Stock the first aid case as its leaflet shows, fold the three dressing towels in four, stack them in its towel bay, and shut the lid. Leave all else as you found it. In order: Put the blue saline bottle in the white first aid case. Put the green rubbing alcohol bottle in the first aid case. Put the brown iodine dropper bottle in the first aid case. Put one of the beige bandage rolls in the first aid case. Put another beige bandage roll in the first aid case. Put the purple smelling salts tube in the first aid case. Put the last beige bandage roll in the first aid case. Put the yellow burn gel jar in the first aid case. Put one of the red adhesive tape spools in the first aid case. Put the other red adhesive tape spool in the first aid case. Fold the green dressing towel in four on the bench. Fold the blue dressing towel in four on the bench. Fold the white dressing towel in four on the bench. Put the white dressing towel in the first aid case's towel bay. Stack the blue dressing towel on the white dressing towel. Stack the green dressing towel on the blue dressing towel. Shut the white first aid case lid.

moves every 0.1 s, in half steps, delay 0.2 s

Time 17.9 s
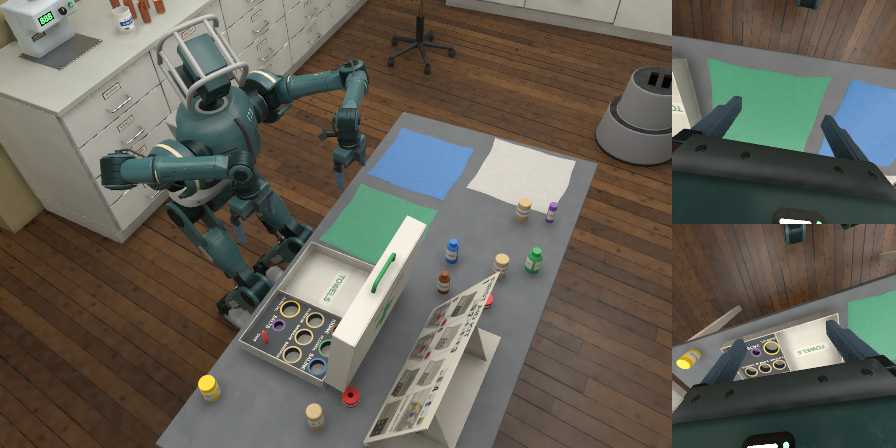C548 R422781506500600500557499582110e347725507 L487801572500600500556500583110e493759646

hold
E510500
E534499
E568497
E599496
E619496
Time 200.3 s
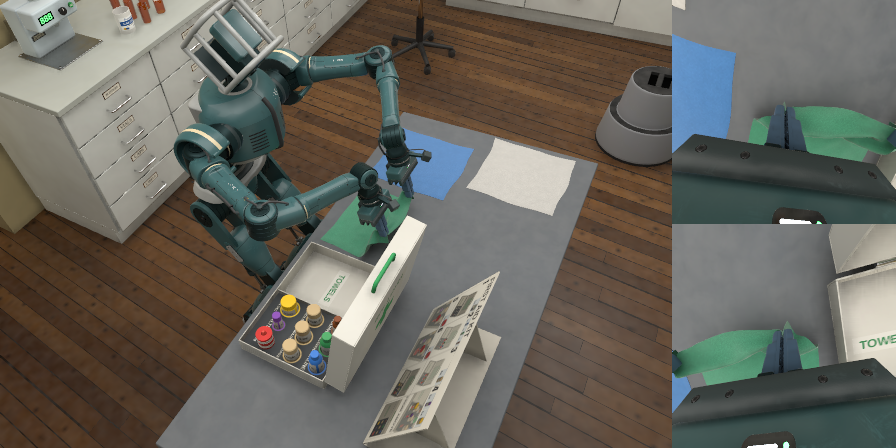C548 R508813525525596486451500413002e431760492 L530814562525596486451500413002e513746642

R468482517492500490500 L467482518493500488500
R470484516494500489500 L470484516494500489500
R475486513495500491500 L476486515496500493500
R482490510497500495500 L483490511497500495500
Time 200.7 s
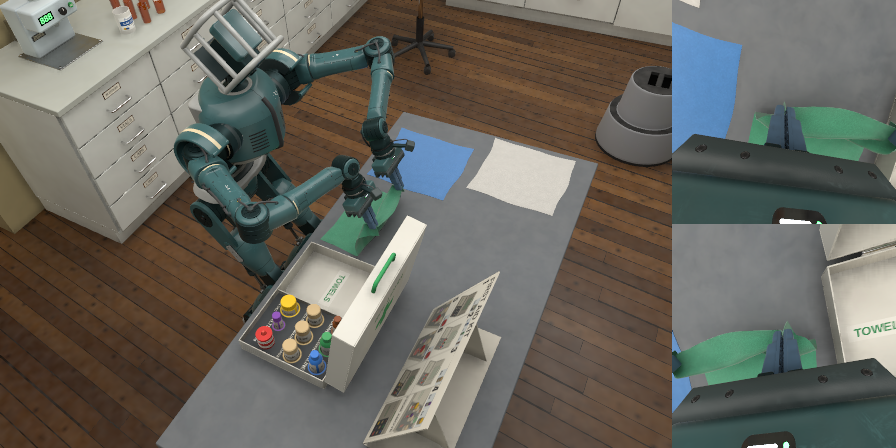C548 R501809528533592481451500413002e426757489 L523810566534592481451500413002e513742649

R491496505 L491496505
hold
R500500500
hold
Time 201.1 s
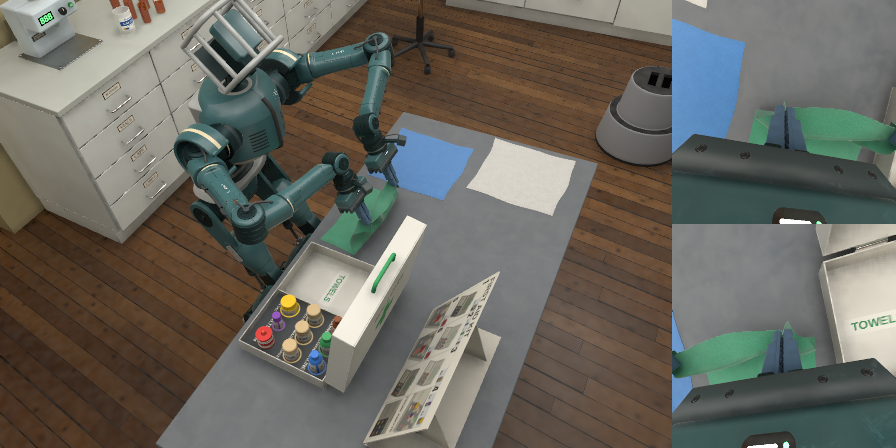C548 R498808530537591480451500413002e424757487 L520808568537591479451500413002e513741651

hold
R496502502498500496500 L495502503498500496500
R489504506496500493500 L489504506497500495500
R481506511495500491500 L483506511495500491500
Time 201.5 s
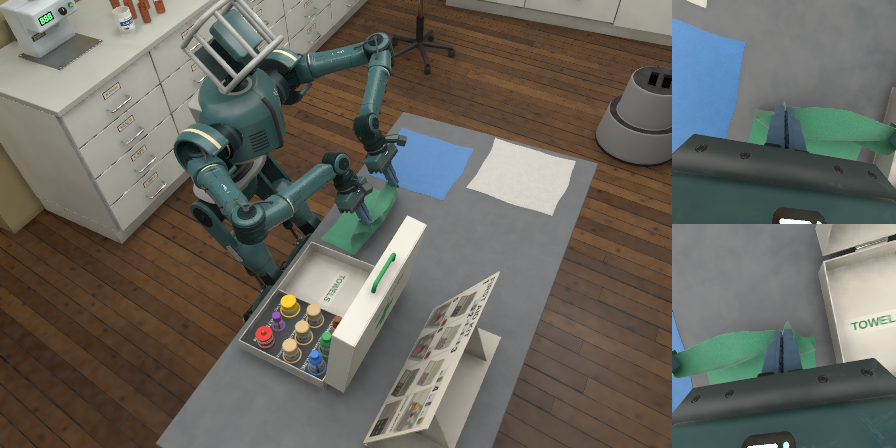C548 R498807530537591479451500413002e424757487 L520808568537591479451500413002e513741651

R474508514493502488500 L475508516493500488500
R468512517492502486500e494502497 L470510521491500484500e498498505
R467512518490500485500 L470512521491500484500e499500503
R468512517490500485500 L470512521491500484500e501506502
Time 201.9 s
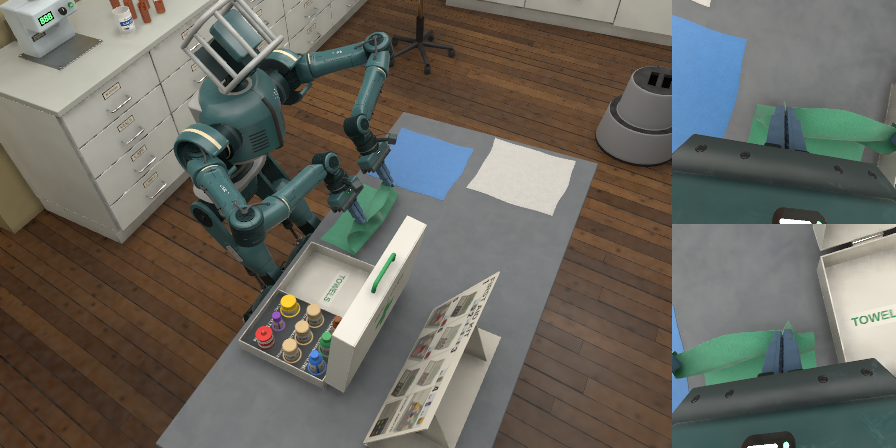C548 R492810533545585475451500413002e422758486 L514810572545585474451500413002e513741654

R469516519491500484500 L469514522491500484500e502508499
R469516519491500484500 L470514521491500484500e501514490
R468518517490500485500 L471518518491500484500
R468520517491500487500 L471520518492500486500
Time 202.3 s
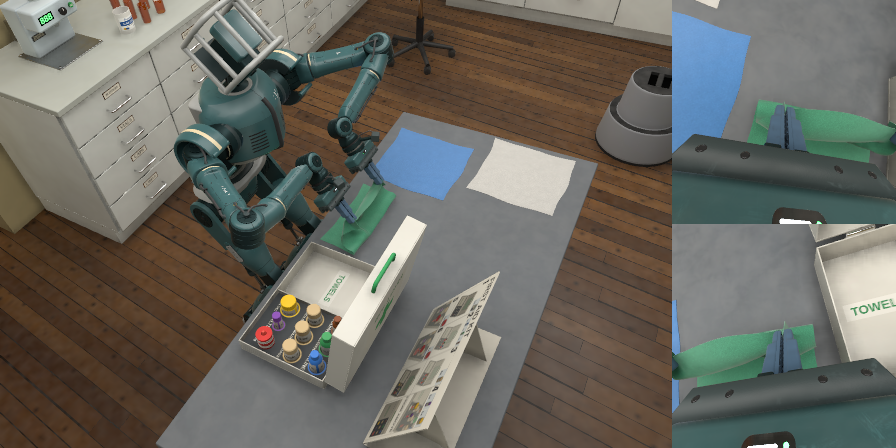C548 R486812537554578470451500413002e422760486 L508813576554578469451500413002e513742654

R470524516493500488500 L471524518493500488500
R472526515493500488500 L473526517495500487500
R472528515494502489500e520518516 L475526516495500487500
R472528515492502490500e528508519 L475528516494500489500
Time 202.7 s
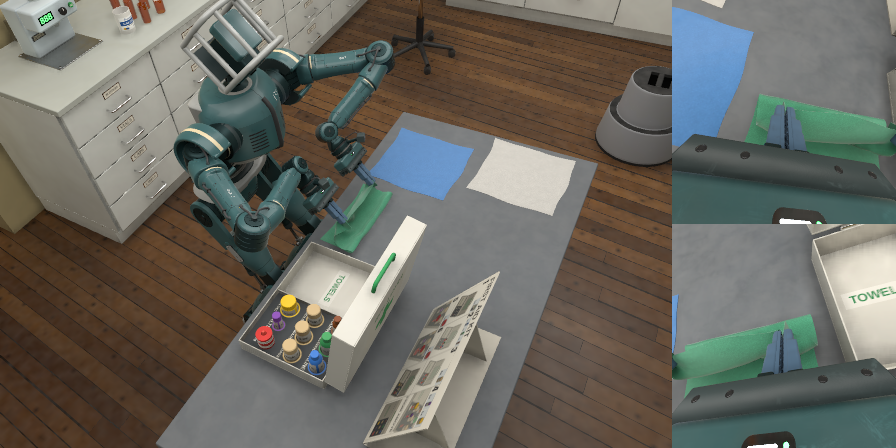C548 R478817541563569465451500413002e425766488 L501818580563569464451500413002e514749649

R475528516492500490500e533502523 L476530515494498489500
R476530515494500489500e536500528 L476530515494498489500
R478528514495500491500e537498530 L478528514495500491500e495528466
R480524513496500493500e537496534 L481524511496500493500e495508457
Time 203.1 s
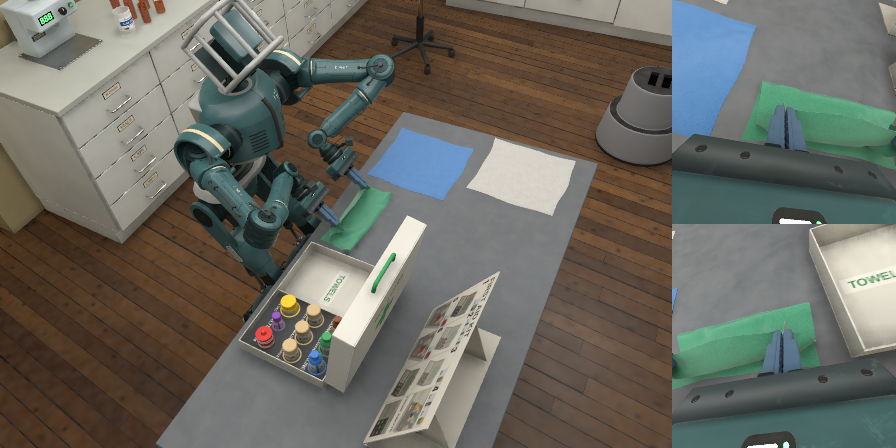C548 R472824544569562462451500413002e432767494 L496824583569562462451500413002e514757643

R484520509497500495500e535490535 L486518508497500495500e491490446
R491512505498500496500e526486522 L491510505498500496500e490486457
R496504502 L497504504501500497500
hold
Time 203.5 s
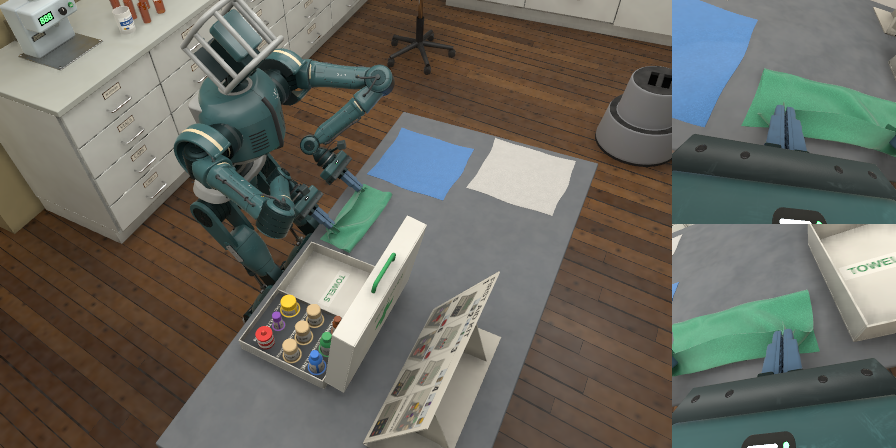C548 R469828546571558460451500413002e438766499 L493828585571558460451500413002e513758635

L500500500500500500500
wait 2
R500498500 L502498499
R504490498499500498500 L505490497
R509480495 L509480495
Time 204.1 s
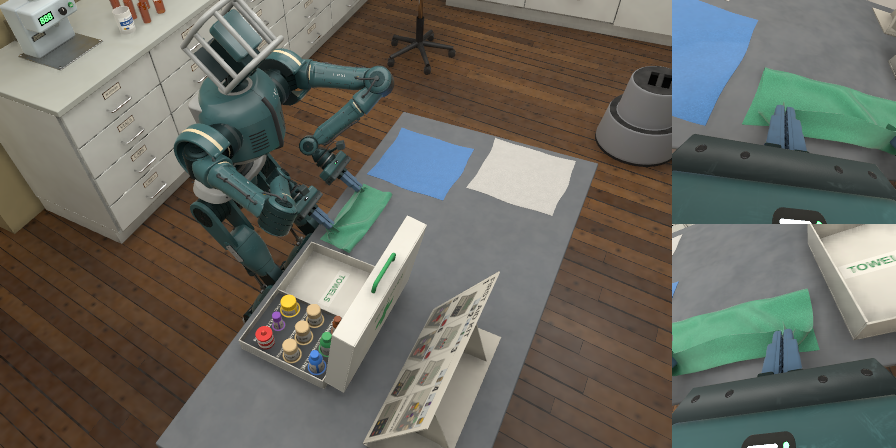C548 R469828546571558460451500413002e439765500 L493828585571557460451500413002e512757633

R514468492499500498500 L512470493499500498500
R519460489499500498500 L518460490498500496500
R520456487499500498500 L519456489e502454520
R520454487498500496500 L520454487499500498500e499452519
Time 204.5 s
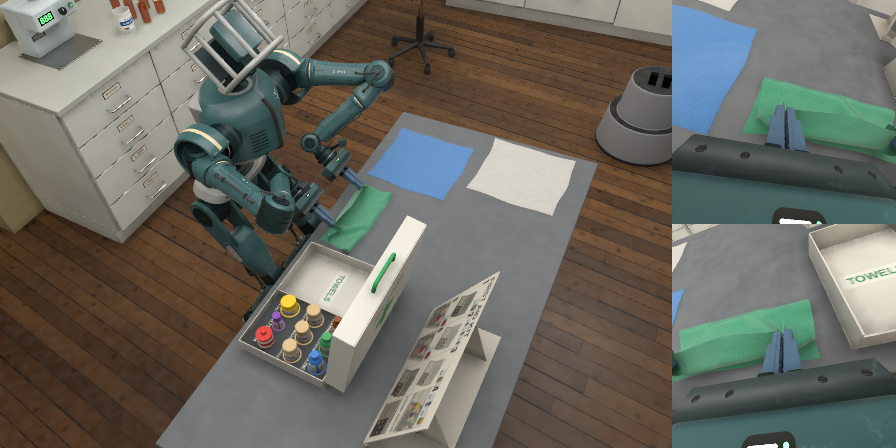C548 R471823545572557460451500413002e438762499 L495823584572557460451500413002e512753635

R523454488 L522454486498500496500
R526456486498500496500e484460488 L526456486
R530458484498500496500e483462489 L528460485498500496500
R532460483498500496500e481464485 L531462481497500495500
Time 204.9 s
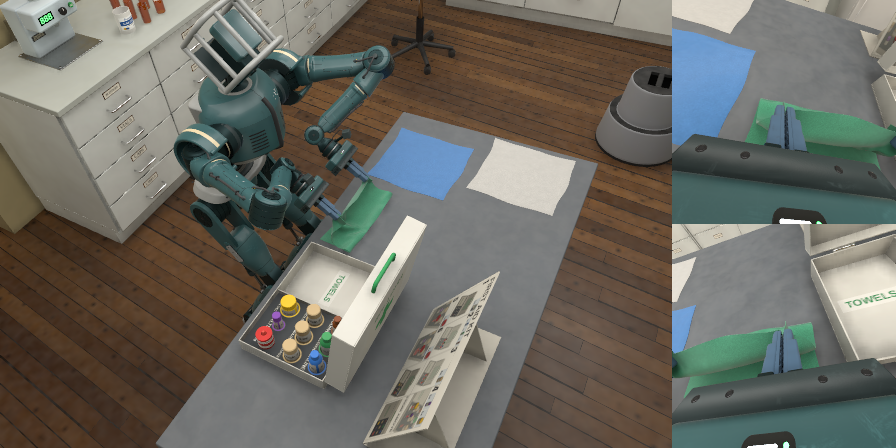C548 R476813542573555459451500413002e435754496 L500813581573555459451500413002e512744639

R532462480498500496500e480468488 L532462480
R534468479497500495500e482474487 L535466481498500496500
R539472479e482480492 L538472477497500495500
R540480478498500496500e486486492 L539482476497500495500
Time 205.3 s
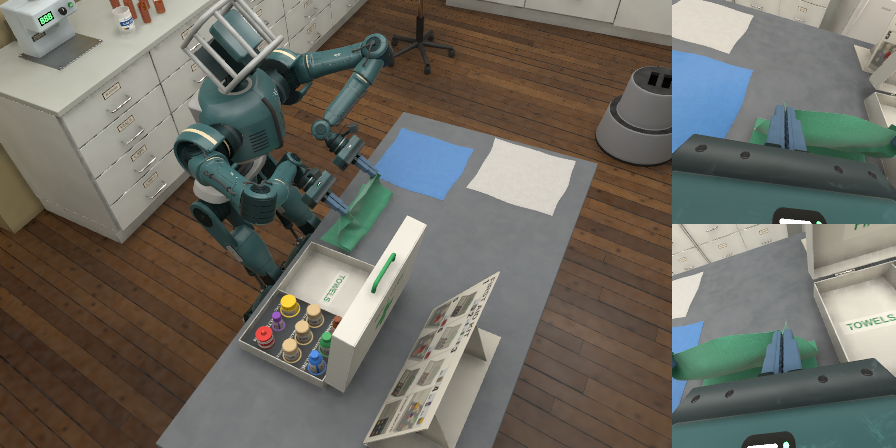C548 R483804538574552458451500413002e431746493 L507804577574552458451500413002e511737644

R538492477498500496500e490496494 L539492479
R536504478497500495500e495502496 L537502480498502496500
R534512479e498508496 L533510482
R532512483498500496500e500508496 L532512483498500496500
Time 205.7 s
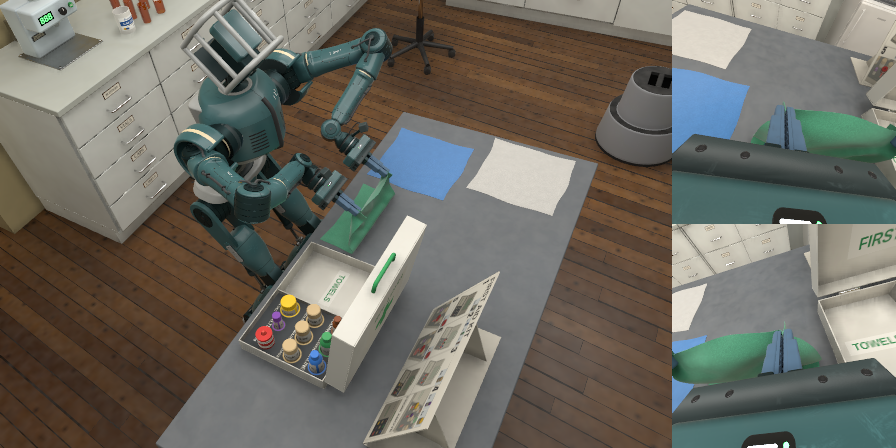C548 R493801533576549457451500413002e428743492 L516802572576549457451500413002e511735648

R525512487e501508497 L526512486
R518510490e502504499 L518510490
R509504495 L507506496
L502502499
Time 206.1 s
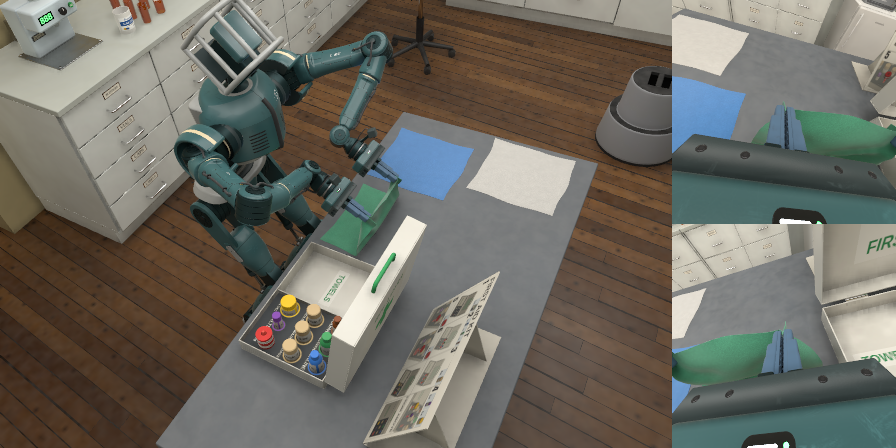C548 R498804530577547457451500413002e428745492 L522804569577547457451500413002e511737647

hold
hold
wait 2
R495506503 L495504503499500498500
R489510506499500498500 L489510506
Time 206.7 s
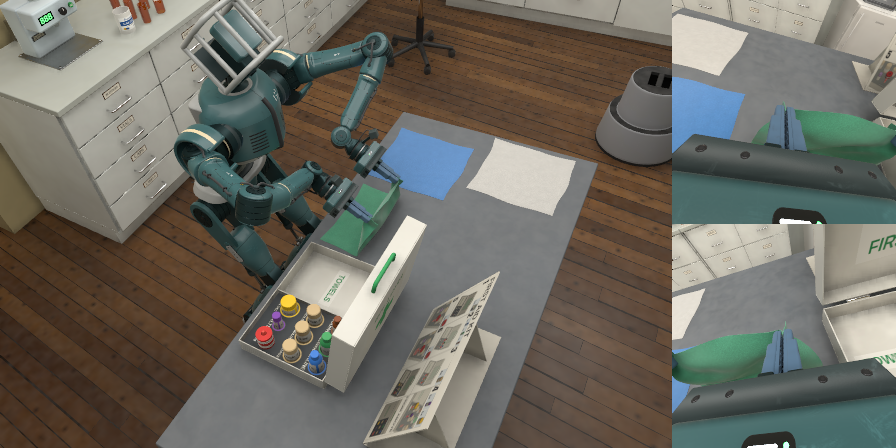C548 R499804529577547457451500413002e428745492 L522804568577547457451500413002e512737647

R482516510 L482516510499500498500
R479520512498500496500 L479520512
R475522513 L476524515499500498500
R474524514499500498500 L476524515498500496500e502518483
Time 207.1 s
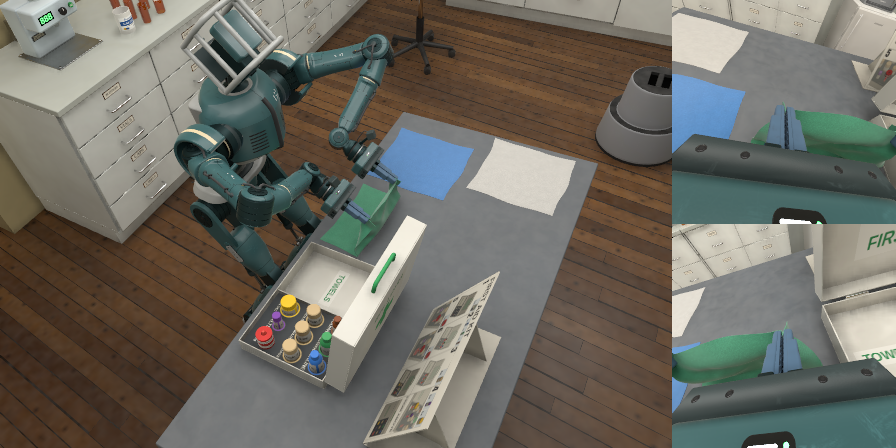C548 R496807531577546456451500413002e430748492 L519807570577546456451500413002e512740645

R475526516499500498500e518514513 L475524516e499514478
R475526516e525500525 L474524514499500498500e495500466
R475526516499500498500e535484531 L474528514499500498500e488492452
R475524516498500496500e535486535 L474526514e484486445
